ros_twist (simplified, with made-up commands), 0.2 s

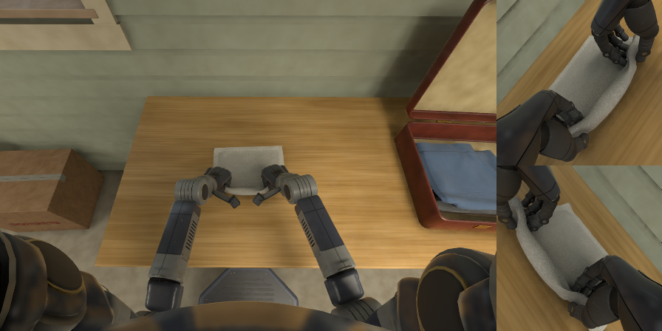R 436 -66 820, 0 0 -100, 92 39 0, 13, tips 15 33 124, 21 60 125, 4 63 125, -12 61 122, -27 62 109. L 424 92 821, -1 1 -100, -94 35 1, 8, tips 15 -38 123, 21 -60 125, 4 -63 125, -12 -59 122, -27 -61 109. Base. Head 1 60. Camera 99 1 1560, 50 1 -87, 2 -100 0

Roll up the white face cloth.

right_twist: {linear: {x: -0.001, y: 0.000, z: 0.003}, angular: {x: 0.00, y: 0.05, z: 0.00}}
right_gripper: {position: 0.000}
right_thumb: {thumb_x: 0.006, thumb_y: 0.047, thumb_z: -0.011}
right_index: {index_x: 0.000, index_y: -0.030, index_z: -0.001}
right_middle: {middle_x: 0.000, middle_y: -0.017, middle_z: -0.002}
right_ring: {ring_x: 0.000, ring_y: -0.009, ring_z: 0.000}
right_little: {little_x: 0.003, little_y: -0.009, little_z: 0.000}
left_twist: {linear: {x: 0.004, y: -0.002, z: 0.001}, angular: {x: -0.01, y: -0.01, z: -0.01}}
left_gripper: {position: 0.000}
left_thumb: {thumb_x: 0.001, thumb_y: -0.012, thumb_z: -0.006}
left_index: {index_x: 0.004, index_y: 0.014, index_z: -0.005}
left_middle: {middle_x: 0.000, middle_y: 0.010, middle_z: -0.005}
left_ring: {ring_x: 0.000, ring_y: 0.006, ring_z: 0.000}
left_little: {little_x: 0.000, little_y: 0.006, little_z: 0.000}
cmd_vel: {linear: {x: 0.000, y: 0.000}, angular: {z: 0.00}}
head: {pan: 0.00, tilt: 0.00}
